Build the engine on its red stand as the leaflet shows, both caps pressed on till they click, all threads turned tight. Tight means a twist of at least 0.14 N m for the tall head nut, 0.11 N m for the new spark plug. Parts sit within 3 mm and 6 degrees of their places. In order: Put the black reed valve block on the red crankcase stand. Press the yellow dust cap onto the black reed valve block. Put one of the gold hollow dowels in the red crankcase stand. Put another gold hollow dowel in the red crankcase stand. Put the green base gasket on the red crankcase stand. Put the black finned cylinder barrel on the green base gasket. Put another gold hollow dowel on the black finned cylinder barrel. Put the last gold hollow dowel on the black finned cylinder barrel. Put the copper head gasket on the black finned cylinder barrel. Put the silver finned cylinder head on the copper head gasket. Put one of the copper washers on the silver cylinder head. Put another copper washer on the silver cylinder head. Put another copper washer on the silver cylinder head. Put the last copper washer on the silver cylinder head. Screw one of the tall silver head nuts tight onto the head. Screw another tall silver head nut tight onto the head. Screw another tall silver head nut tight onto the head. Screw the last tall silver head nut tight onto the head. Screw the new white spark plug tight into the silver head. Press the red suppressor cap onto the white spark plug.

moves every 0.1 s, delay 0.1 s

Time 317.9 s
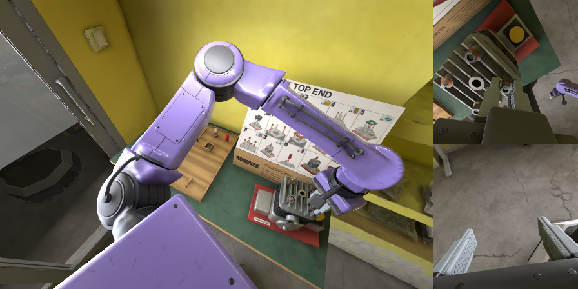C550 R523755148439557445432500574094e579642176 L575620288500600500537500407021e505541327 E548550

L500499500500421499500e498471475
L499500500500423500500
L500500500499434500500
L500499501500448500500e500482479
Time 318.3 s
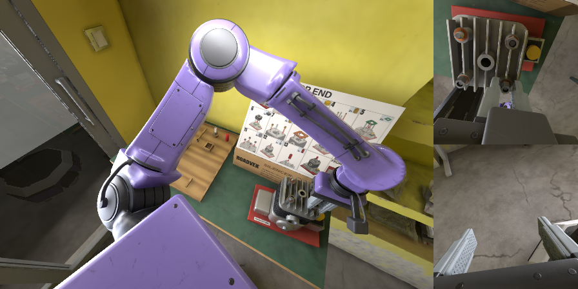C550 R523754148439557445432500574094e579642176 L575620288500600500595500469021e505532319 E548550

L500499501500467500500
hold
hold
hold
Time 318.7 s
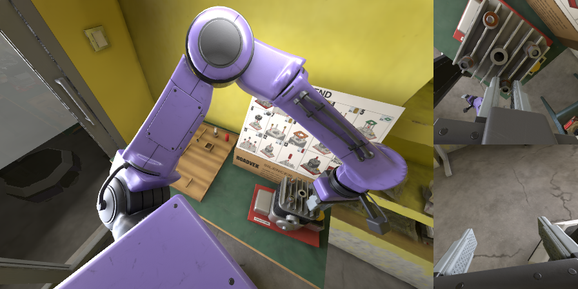C550 R523755148439557445432500574094e579642177 L575620288500600500600500506021e505527314 E548550

hold
hold
hold
L500500500
hold
L499500500
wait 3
L500500500500500500479
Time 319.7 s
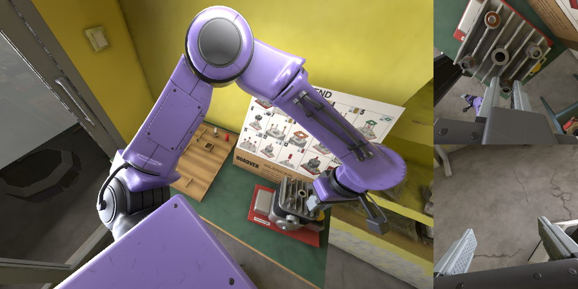C550 R523755148439557445432500574094e578642176 L575620288500600500600500506021e505527314 E548550

hold
hold
hold
L499500500500502500500
L499500500500511500500
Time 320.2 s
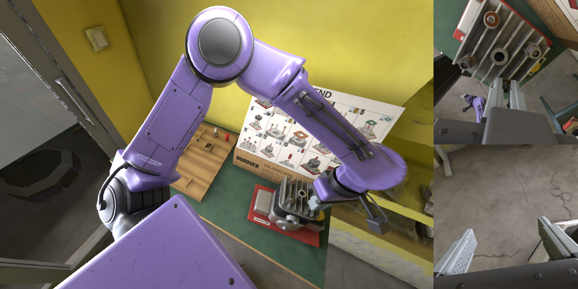C550 R523755148439557445432500574094e578642176 L575620288500600500600500506012e505527314 E548550

L499500500500524500500
L499500500500542500500e499516519
L499500500500557500500
L499500500500568500500e500527528
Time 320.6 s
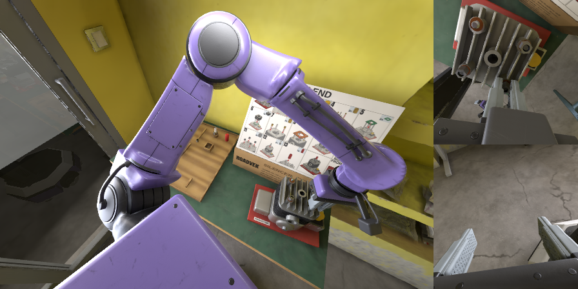C550 R523755148439557445432500574094e578642177 L575620288500600500597500477012e505528316 E548550

L499500500500572500500
L499500500500573500500e501531527
L498500500500574500500
L498500500500574500500e501532522
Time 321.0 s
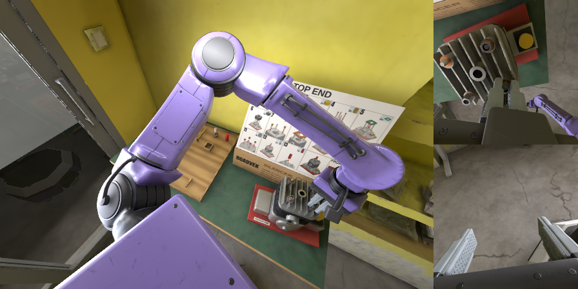C550 R523755148439557445432500574094e578642176 L575620288500600500553500415012e505537324 E548550

L498500500500574500500
L498500500500574500500e501532517
L498500500500574500500
L498500501500574500500e502531513
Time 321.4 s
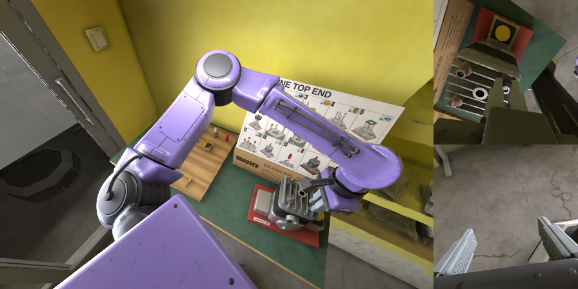C550 R522755148439557445432500574094e578642177 L575620288500600500474500403012e505546331 E548550

L498500501500573500500e502531512
L498500501500573500500
L498500501500574500500e503531508
L498500501500574500500
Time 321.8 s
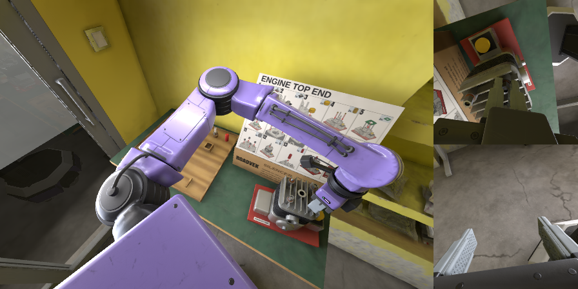C550 R523755149439557445432500574094e578642177 L575620288500600500412500452012e505556335 E548550

L499500501500574500500e502532506
L499500501501573500500
L499500501501573500500e503532503
L499500501500573500500
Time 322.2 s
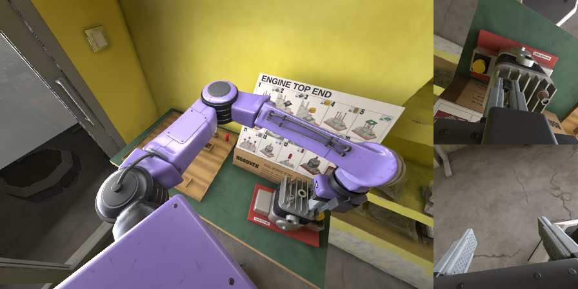C550 R523755148439557445432500574094e578642177 L575620288500600500405500532012e506565337 E548550

L499500501500574500500e503532501
L499500501500574500500
L500500501500572500500e503529498
L500500501500562500500
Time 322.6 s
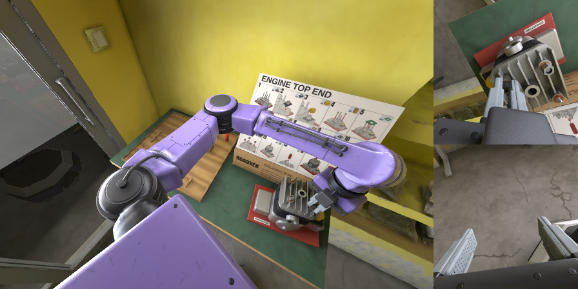C550 R523755148439557445432500574094e578642177 L575620288500600500458500591012e507575337 E548550

L500500501500549500500
L500500501500531500500
L500500501500517499500e500510499
hold
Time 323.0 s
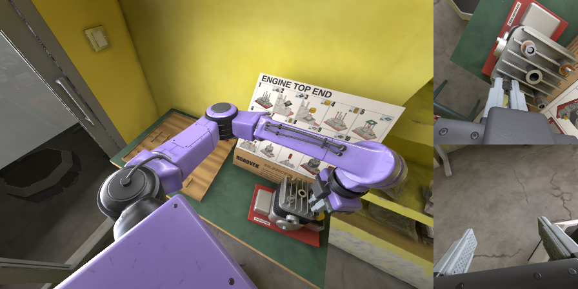C550 R523754149439557445432500574094e579642177 L575620288500600500508500600012e508581336 E548550

hold
hold
L500500501500501500500
L500500501500503500500
L500500501500506500500
